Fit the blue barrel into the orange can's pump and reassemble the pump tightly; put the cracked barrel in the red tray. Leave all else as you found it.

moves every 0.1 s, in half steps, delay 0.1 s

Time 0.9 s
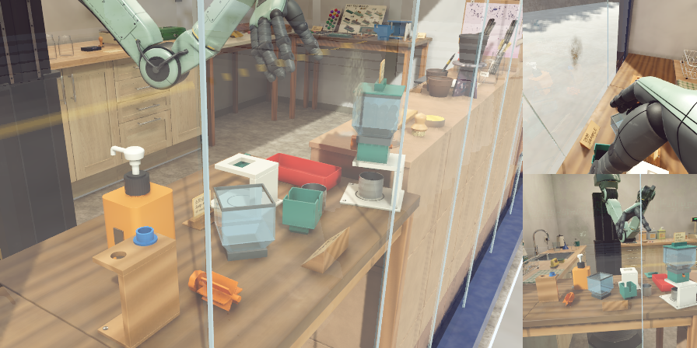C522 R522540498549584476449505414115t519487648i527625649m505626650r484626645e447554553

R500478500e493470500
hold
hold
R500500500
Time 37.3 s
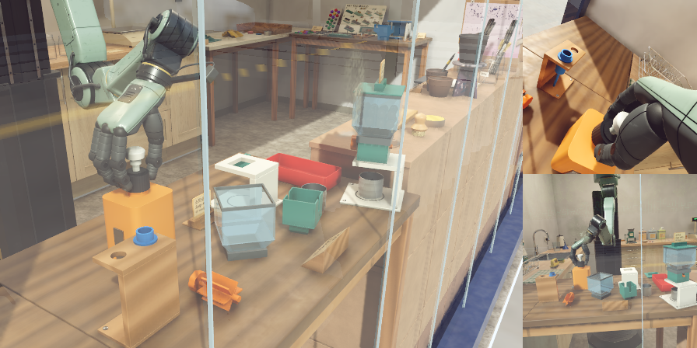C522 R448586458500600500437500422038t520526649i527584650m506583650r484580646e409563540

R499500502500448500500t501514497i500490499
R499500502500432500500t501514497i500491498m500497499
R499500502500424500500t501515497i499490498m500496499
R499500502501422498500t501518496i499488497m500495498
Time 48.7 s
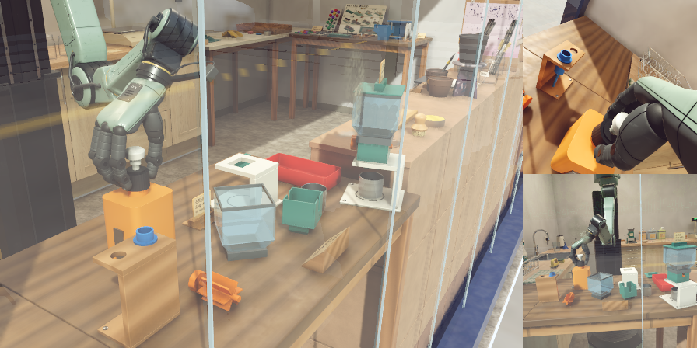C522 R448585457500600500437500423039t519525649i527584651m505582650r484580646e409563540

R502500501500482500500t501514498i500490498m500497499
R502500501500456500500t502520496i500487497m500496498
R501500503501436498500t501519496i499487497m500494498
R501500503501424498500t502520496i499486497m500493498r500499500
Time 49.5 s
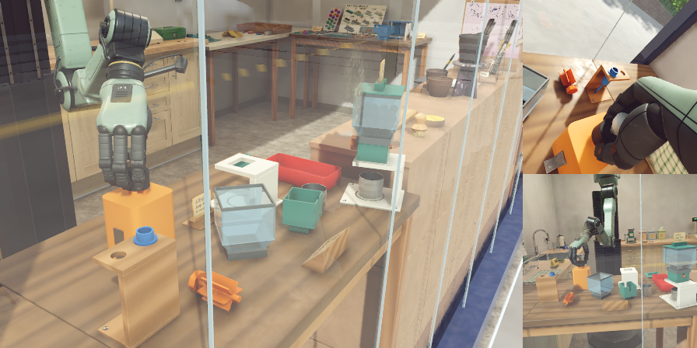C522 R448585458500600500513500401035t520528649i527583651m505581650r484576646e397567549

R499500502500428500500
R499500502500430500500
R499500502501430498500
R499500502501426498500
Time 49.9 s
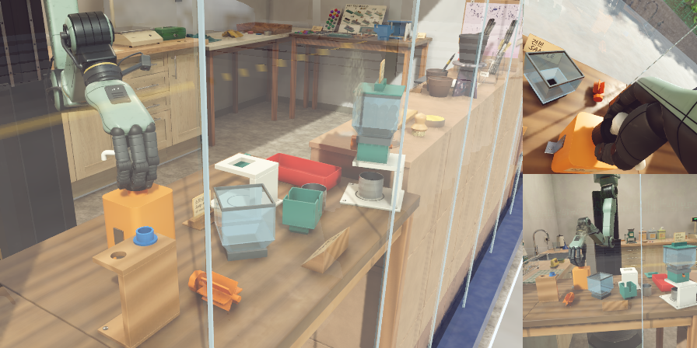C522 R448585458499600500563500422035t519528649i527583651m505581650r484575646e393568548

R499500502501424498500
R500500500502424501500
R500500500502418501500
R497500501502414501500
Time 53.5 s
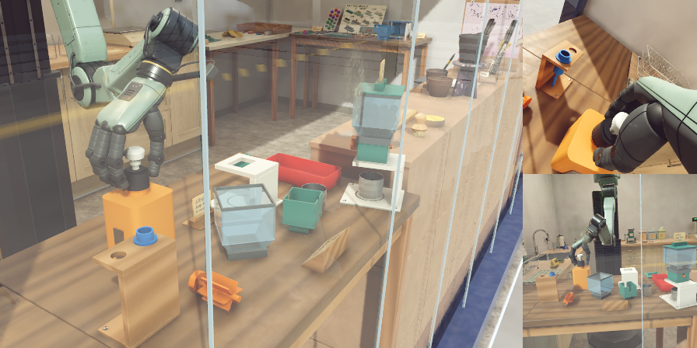C522 R448585458500600500436500423051t519521649i527591650m505591650r484592646e409563540

R501500498t500503500i500498500m500497500r500497500
Rt500505500i500495500m500494500r500494500
R500500500500498500500t500505500
Rt500504500i500495500m500494500r500494500
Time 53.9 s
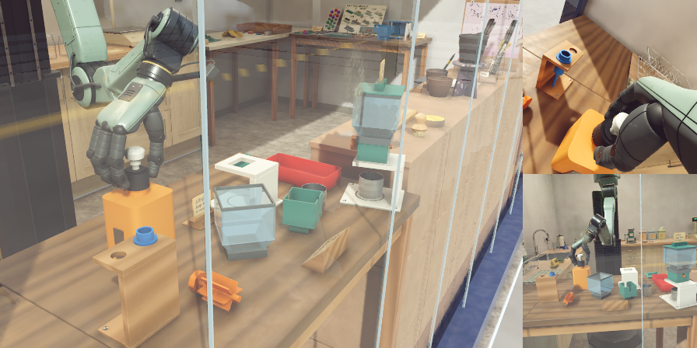C522 R448585458500600500436500423044t520524649i527588650m505587650r484588646e409563540

Rt500504500i500495500m500494500r500494500
Rt500504500i500495500m500494500r500494500
R500500500500498500500t500501500i500499500m500499500r500495500
Rt501512497i500494498m500497498
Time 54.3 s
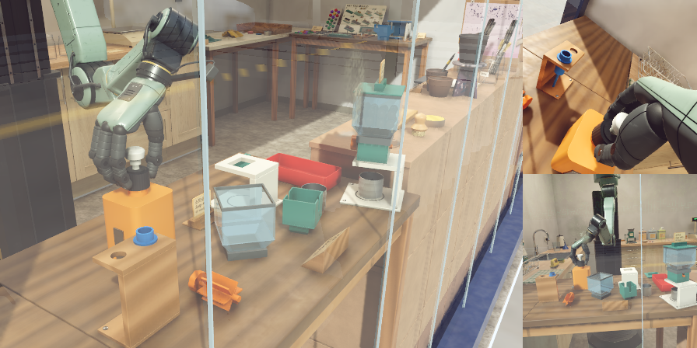C522 R448585458500600500437500423038t520526649i528584650m505582651r484581646e409563540

Rt502525494i499487497m501494497
R500500500500494500500t503533490i499482495m501490496
R500500500500470500500
R500500500500444500500t503532490i500480495m500489497r500498500
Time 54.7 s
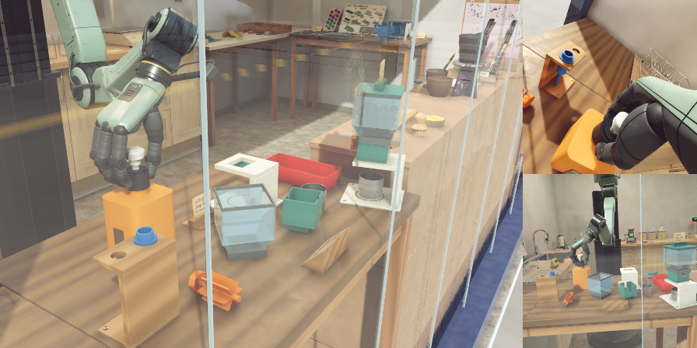C522 R448585458500600500441500419035t520529648i527584650m505582650r484579646e409563540

R500498500500428500500t501531490
R503498499500422500500t497531490i500479494
R504496498498422499500t492530490i499478494
R503496499499422497500t488528491m502492497
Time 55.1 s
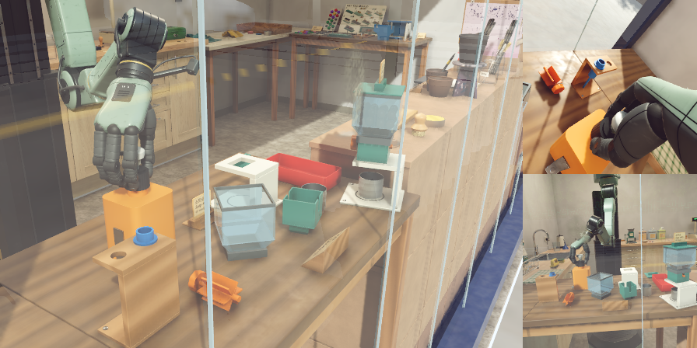C522 R447585458499600501489501401030t532532648i527584650m503579649r484577646e400567547

R504494500499422497500t483528491
R499494502501424498500t482527491i501479494
R496494502501424498500t480526490i501482494m503489496
R489496498501428498500t487527490i500486496m502485495
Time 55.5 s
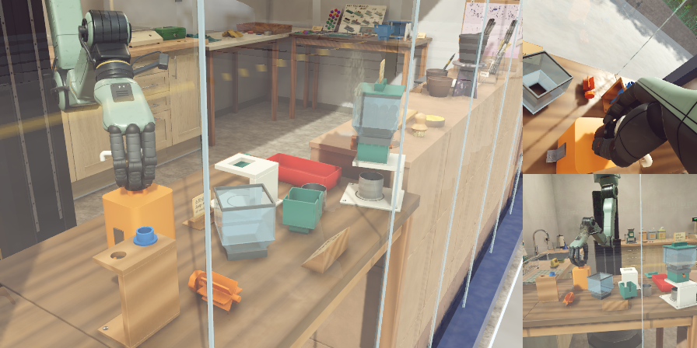C522 R449584458500600500545501411030t524532648i528579649m504584651r484577646e394568549

R491500495501454498500
R491500492500482500500
R493502493t497528491i499490497m501482494
hold
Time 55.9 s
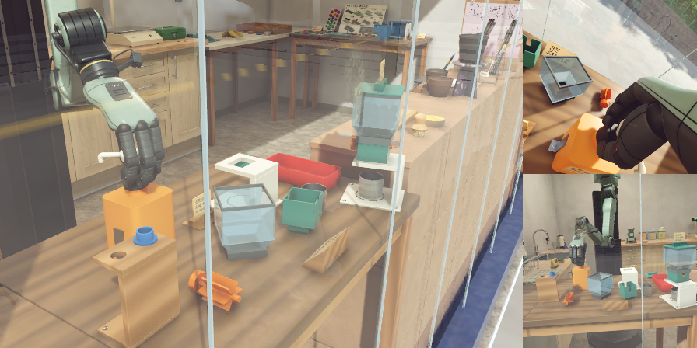C522 R449584459500600500569500427031t518531648i528577649m505585651r484577646e393567546

Rt498524493i499491498m501485495
R493504493t499510498i500496499m500493498
R493508493t499500500i500500499m499500500
Rt499500500i500501500m499501500r500501500
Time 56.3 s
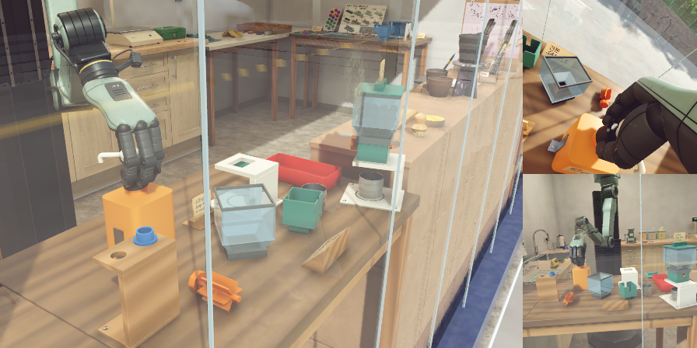C522 R449584459501600500569499427032t520530648i528577649m506585651r484577646e393567546

R493508496t498500499r500502500
R495508497502504501500t498500499i500501500m500501500
Rt498499500i499502500m500503500r500503500
R495504497502516501500t498495500i499506500m500505499r500507500
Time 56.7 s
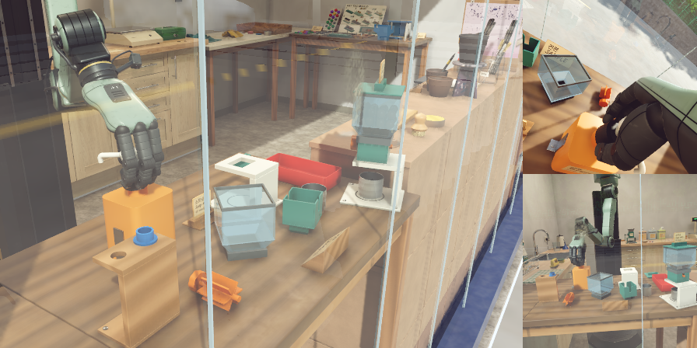C522 R448584458500600500568500427036t520528648i529580649m505587651r484579646e393567546

R497504498502534501500t499491500i499512501m500507499r500513500
R498504499500550500500t499491500i499512501m500504499r500512500
R500500500499562502500t501495500i499507500m500501499
R501500503499558502500t501500500i500501500
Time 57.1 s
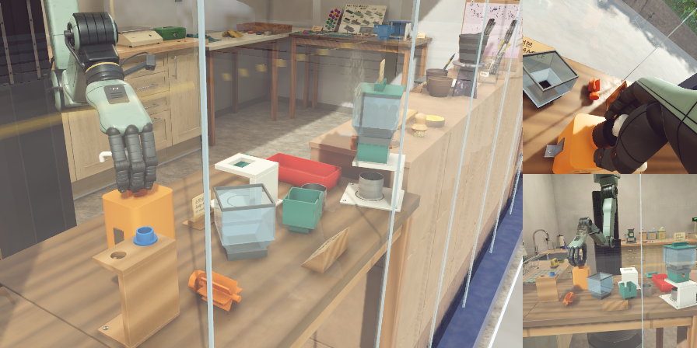C522 R448585458501600500544500410054t518519648i527592650m505593650r484591646e393568548

R502500501500548500500m500499500
R500500500500530500500
hold
R500500500
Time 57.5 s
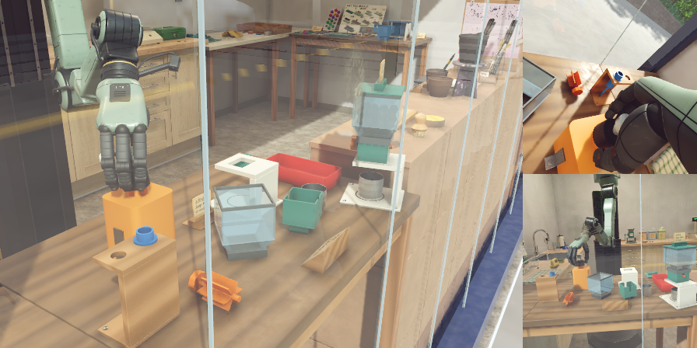C522 R448585458500600500516500401053t519520648i528592650m505592650r484593646e395568549

hold
Ri500499500m500499500r500498500
Rt500504500i500496500m500495500r500495500
Ri500495500m500495500r500494500
R500500500500498500500t500504500i500495500m500495500r500494499
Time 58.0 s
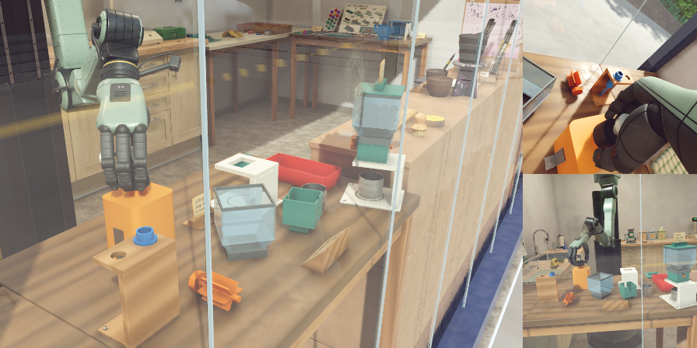C522 R448585458500600500516500401052t519520648i528591650m505591650r484592646e395568549

Rt500503500i500495500m500495500r500494499
Rt500503500i500495500m500495500r500494500
Rt500503500i500495500m500495500
R500500500500498500500t500503500i500499500m500499500r500496500
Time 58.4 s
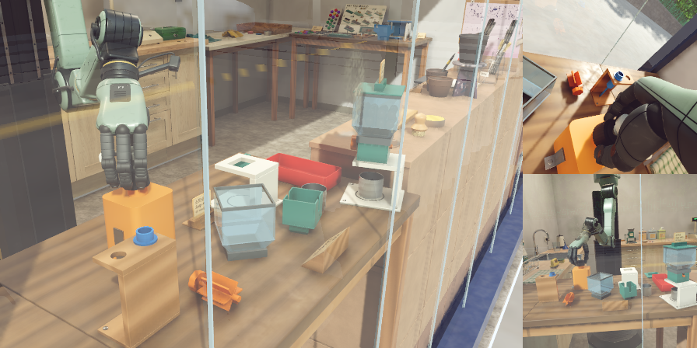C522 R448585458500600500517500401040t519525648i528584650m505584650r484583645e395568549

Rt500502500i500499500m500499500r500496500
Rt501510499i499495499m500497499
R499500502500498500500t501518496i499490497m500494497
R500498500500490500500t502521495i499488497m500493497
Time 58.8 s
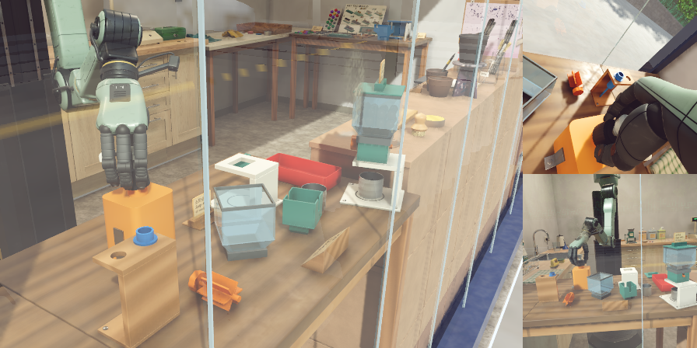C522 R448585458500600500517500402037t520527649i527583650m505583650r484578646e395568549

R500494500500480500500t501521495i500486497m501491498
R500494500500468500500r500498500
R500496500500460500500
R499498502500458500500
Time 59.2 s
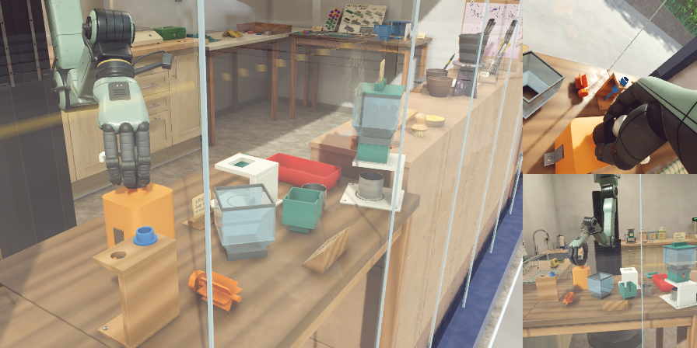C522 R448584458500600500532500405035t520528648i528582650m505582650r484577646e394568549

R500498500500458500500
R500498500500472500500
hold
hold
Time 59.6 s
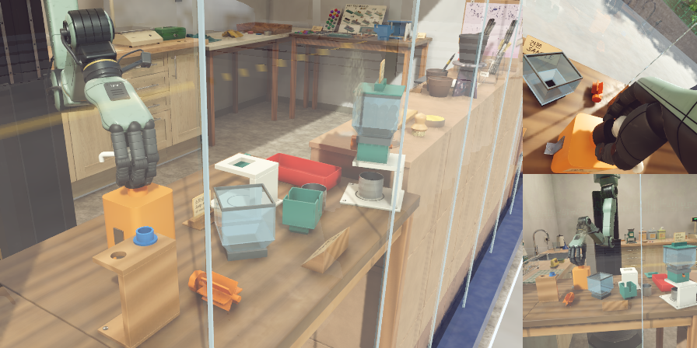C522 R448584458500600500557500418035t519528648i528582650m505582650r484576646e393568547

R500482500
R500462500
R500446500
R500440500
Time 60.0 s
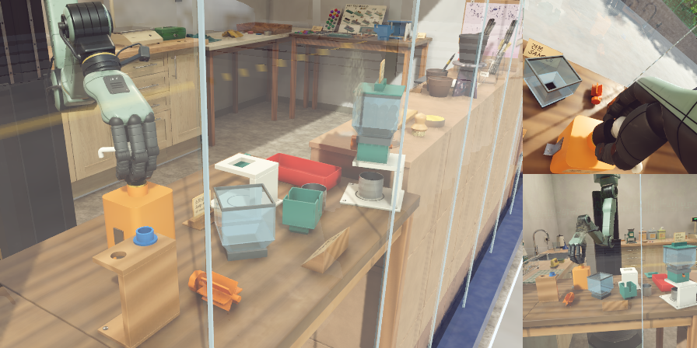C522 R448580458500600500557500418035t519528648i528582650m505582650r484576646e394567546

R501434498
R501436494
R502454473
R504476451
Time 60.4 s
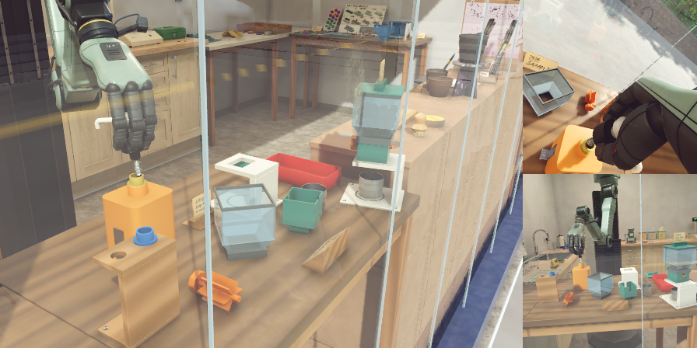C522 R448566457500600500557500418035t519528648i528582650m505582650r484576646e398565538

R508492425
R511500406500498500500
R511502394500498500500
R511502394
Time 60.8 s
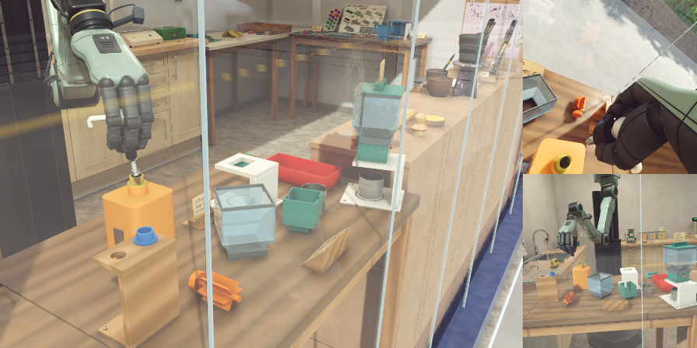C522 R450563442500600500558501418035t519528648i528582650m505582650r484576646e402559525

R511502394
R512504397
R512502397
R511504401
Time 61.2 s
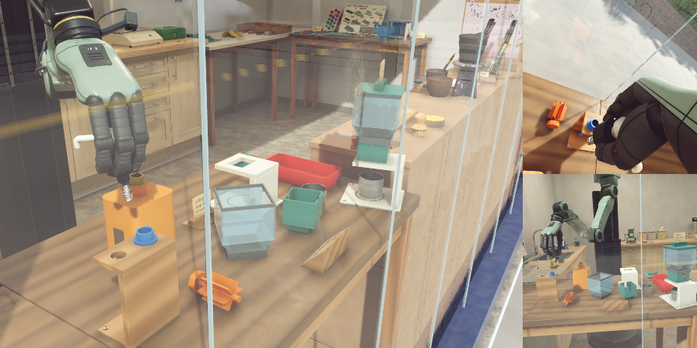C522 R452564419499600502558502419035t519528648i528582650m505582650r484576646e405550509

R509514421
R506526445
R503534472
R501532491
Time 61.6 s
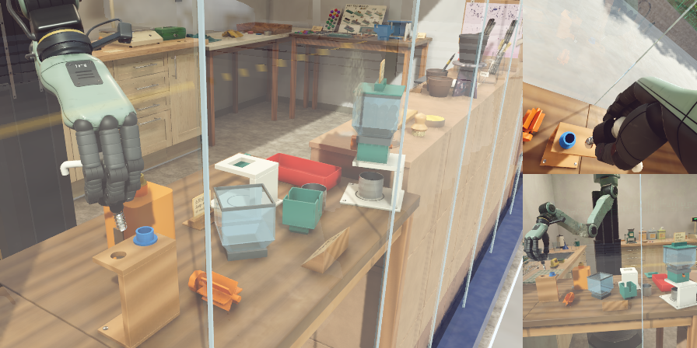C522 R454567401499600502558502419035t519528648i528582650m505582650r484576646e407540498

R499522502498498499500
Rt503521495m500492497
R500502500498500499500
hold
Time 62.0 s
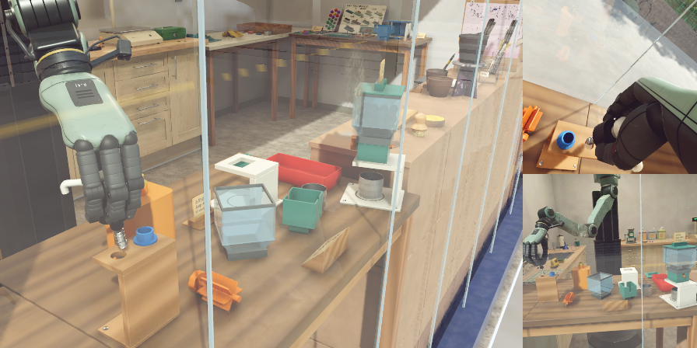C522 R454571400500600501559501419035t519528648i528582650m505582650r484576646e406541499

hold
hold
R503502502496500507500
R504506505493500512500
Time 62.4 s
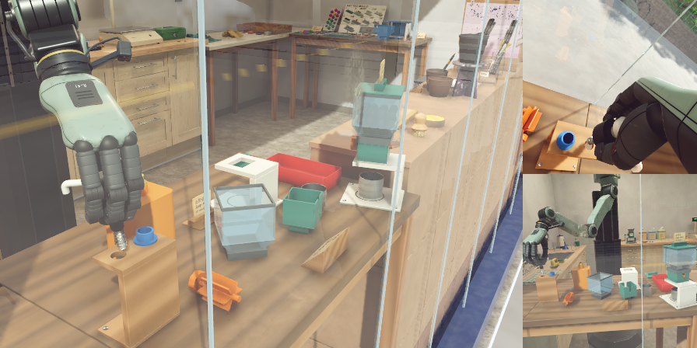C522 R454572400500600500559500419035t520528649i528582650m505582650r484576646e406541499

R504514505493500512500
R502522504494500510500
R501532503496500507500
R500538500
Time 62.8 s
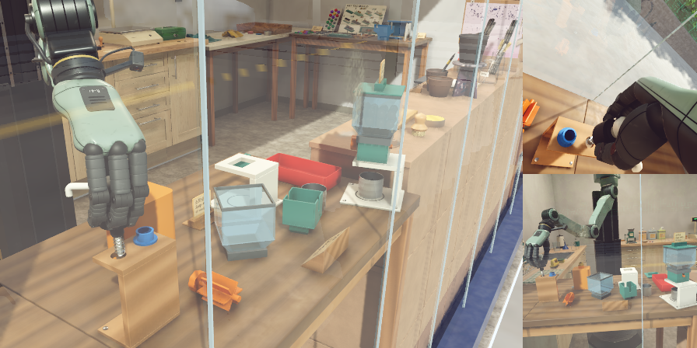C522 R455575401492600495559501419035t520528649i528582650m505582650r484576646e408543502

R500542500
R500540500
R499530502
R499518502
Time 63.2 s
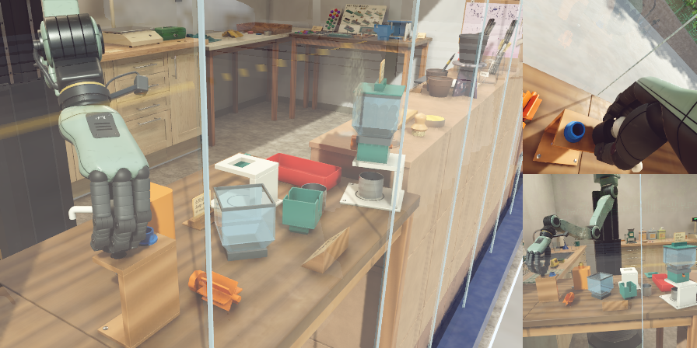C522 R455584401491599495559501419035t520528649i528582650m505582650r484576646e408545504

R500508500t501521495
hold
hold
Rt500516496i499490497m501494498
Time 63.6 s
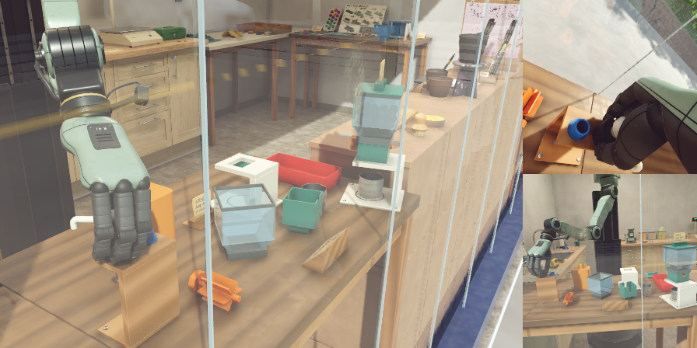C522 R455586401491599495559501419035t520528649i528582650m505582650r484576646e408545504

Rt500505499i500497499m500498499
R500500500500498500500t500499500i500501500m500501500
Rr500501500
Ri500501500m500501500r500502500
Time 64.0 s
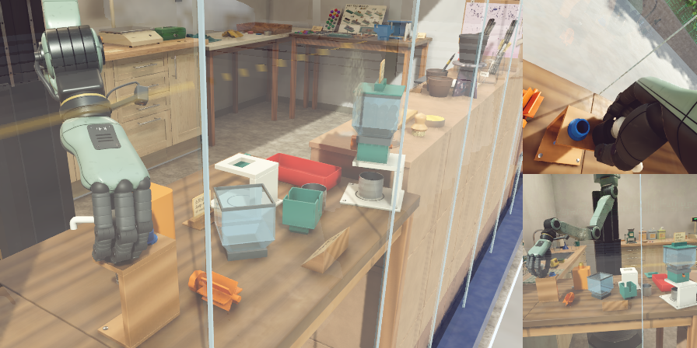C522 R455586401491599494559501420038t520526649i528583650m505583650r484576646e408545504

R499496502t501500500i500501500m500501500
R499482502t500498500i500503500m500503500r500504500
R500462500500502500500t500493500i500508500m500508500r500508500
R501440498t500491500i500510500m500510500r500514500
